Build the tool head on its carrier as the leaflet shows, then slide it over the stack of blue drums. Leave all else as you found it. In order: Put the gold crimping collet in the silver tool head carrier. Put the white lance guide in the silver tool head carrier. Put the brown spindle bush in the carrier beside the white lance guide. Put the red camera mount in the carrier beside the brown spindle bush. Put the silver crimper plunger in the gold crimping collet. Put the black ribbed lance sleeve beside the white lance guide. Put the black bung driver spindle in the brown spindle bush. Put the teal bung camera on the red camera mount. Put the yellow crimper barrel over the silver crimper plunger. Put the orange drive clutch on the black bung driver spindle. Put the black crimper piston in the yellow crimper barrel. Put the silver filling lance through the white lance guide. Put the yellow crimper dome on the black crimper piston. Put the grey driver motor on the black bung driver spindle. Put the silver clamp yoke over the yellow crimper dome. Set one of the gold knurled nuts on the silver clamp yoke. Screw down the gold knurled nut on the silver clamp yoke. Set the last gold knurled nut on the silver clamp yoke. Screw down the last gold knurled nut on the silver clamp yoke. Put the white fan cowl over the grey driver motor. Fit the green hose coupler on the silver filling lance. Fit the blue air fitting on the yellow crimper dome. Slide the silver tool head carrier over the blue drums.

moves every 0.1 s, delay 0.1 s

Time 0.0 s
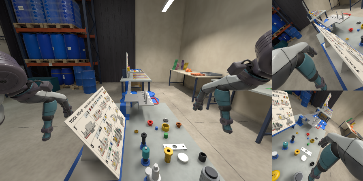C517 R569550334500600501493499600119t521487652i530630654m506630655e659494232 L422563338500600499507499400119t521513652i530370654m506370654e356588267 E495517

hold
R500498500 L500498500
R500492499e498489497 L500492500e500492499
R500485499e497479495 L500485499e500485498
R500479499e496473495 L500479499e501480498
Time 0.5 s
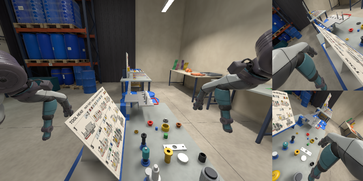C517 R569549334500600501493499600119t521487652i530630654m506630655e658493231 L421562339500600499507499400119t521513652i530370654m506370654e356588268 E495517

R500475499e496472495 L500475499e502478500
R500474500501500500500e496471494 L500473500501500500500e502476501
R500477501e497473495 L500477500e501478499
R500479500e497476497 L500480500e501480498
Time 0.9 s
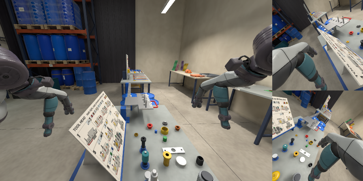C517 R569548336501600501493499600119t521487652i530630654m506630655e657491231 L421560341500600500508500400119t521513652i530370654m506370654e357588270 E495517

R500479500e497476497 L500480500e502480499
R500479500e497476497 L500479500e502479500
R500481500e498477498 L500480500e501480499
R500481500e498477498 L500481500e501480498
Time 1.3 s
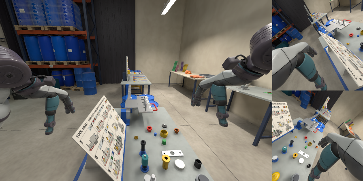C517 R569547338500600502493498600119t521487652i530630654m506630655e656489232 L421560343500600500507500400119t521513652i530370654m506370654e357588272 E495517

R500480500e497476497 L500480501e501479499
R500480500e497476497 L500480500e501480499
R500481500e498477498 L500481500e501481498
R500481500e498476498 L500481500e501480498
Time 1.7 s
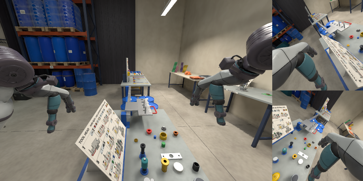C517 R569547340500600501493499600119t521487652i530630654m506630655e654488233 L421560345500600500507500400119t521513652i530370654m506370654e357588273 E495517

R500482501e497475498 L500481500e501480498
R500486501499500500500e497477500 L500486500e501483495
R500493501e498482501 L500494501499500500500e501490494
R500499501 L500500501
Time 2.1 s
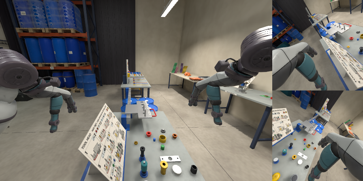C517 R568549343500600501493499600119t521487652i530630654m506630655e653487235 L421563348500600500507500400119t521514652i530370654m506370654e357589275 E495517

hold
L500500500
hold
hold
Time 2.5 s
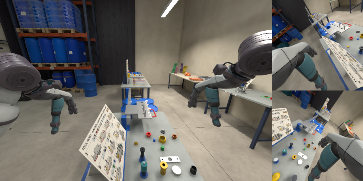C517 R568551344500600500493500600119t521487652i530630654m506630655e653486236 L421564348500600499507499400119t521513652i530370654m506370654e358589274 E495517

E498507
E490530
E479560
E469586
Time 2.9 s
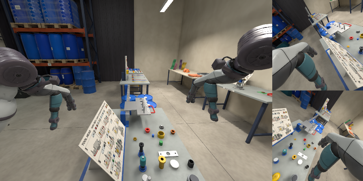C521 R566549345500600501491499600119t521487652i530630654m506630655e652484239 L418563346500600499510499400119t521513652i530370654m506370654e357588271 E494521

E467592
E473577
hold
R500500500
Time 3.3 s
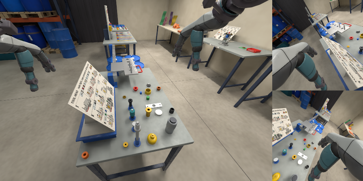C541 R550541355500600501478499598119t521487652i530630654m506630655e649476261 L404554338500600499522499402119t521513652i530370654m506370654e352580255 E487541

hold
hold
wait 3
E495501
E475503
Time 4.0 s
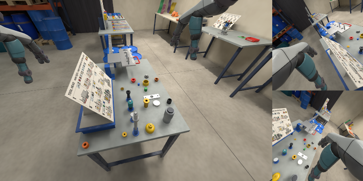C544 R548540356500600501476499597119t521487652i530630654m506630655e649475264 L402553337500600499524499403119t521513652i530370654m506370654e352579253 E486544

E443506
E409510
E382514
E368516
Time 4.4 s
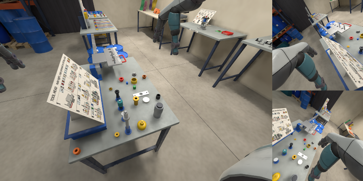C546 R515540365500600501453499588119t521487652i530630654m506630655e635474300 L378553309500600499547499412119t521513652i530370654m506370654e350578216 E472546

E370516
E388513
E420509
hold
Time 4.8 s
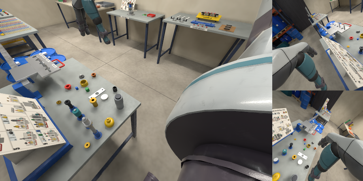C549 R450538357500600501417499556119t521487652i530630654m506630655e587473356 L355552245500600499583499444119t521513652i530370654m506370654e374577149 E444549

hold
hold
hold
hold
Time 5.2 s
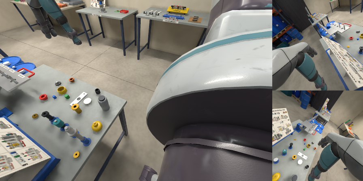C550 R431538349500600501410499543119t521487652i530630654m506630655e566473368 L354551223501600499590499457119t521513652i530370654m506370654e387576131 E435550

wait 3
B500498501
B500496502
B499494502
B499493503
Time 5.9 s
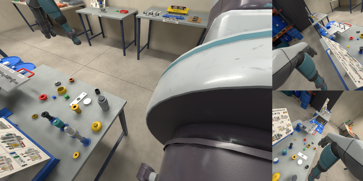C550 R431538349500600501410499543119t521487652i530630654m506630655e566473369 L354551222501600499590499457119t521513652i530370654m506370654e388576131 E435550

B499491504
B499488505
B499486506
B499485507
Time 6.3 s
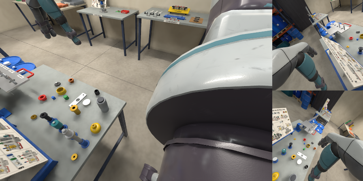C550 R431538349500600501410499543119t521487652i530630654m506630655e566473368 L354551222501600499590499457119t521513652i530370654m506370654e387576131 E435550

B498483507
B498481508
B498479509
B498477510
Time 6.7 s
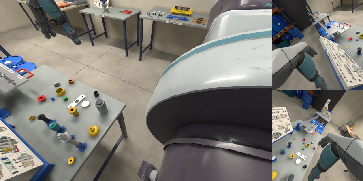C550 R431538349500600501410499543119t521487652i530630654m506630655e566473369 L354551222501600499590499457119t521514652i530370654m506370654e388576131 E435550

B498476510
B498474511
B498473512
B497471513
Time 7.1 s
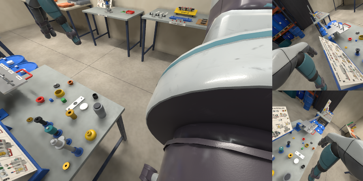C550 R431538349500600501410499543119t521487652i530630654m506630655e566473369 L354551222501600499590499457119t521513652i530370654m506370654e388576131 E435550

B497470513
B497468513
B497467514
B497466515
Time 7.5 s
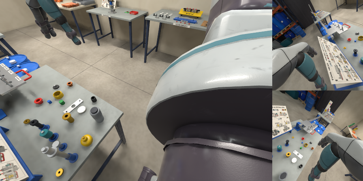C550 R431538349500600501410499543119t521487652i530630654m506630655e566473367 L354551222501600499590499457119t521513652i530370654m506370654e386576130 E435550

B497465515
B497464515
B497463516
B497462517
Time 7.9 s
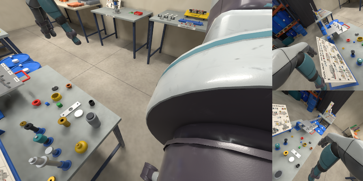C550 R431538349500600501410499543119t521487652i530630654m506630655e566473367 L354551222501600499590499457119t521513652i530370654m506370654e386576130 E435550

B497461517
B497461517
B496460517
B496459517
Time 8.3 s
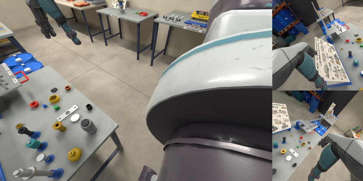C550 R431538349500600501410499543119t521487652i530630654m506630655e566473366 L354551222501600499590499457119t521513652i530370654m506370654e386576130 E435550

B497459517
B497459518
B497459518
B496459518
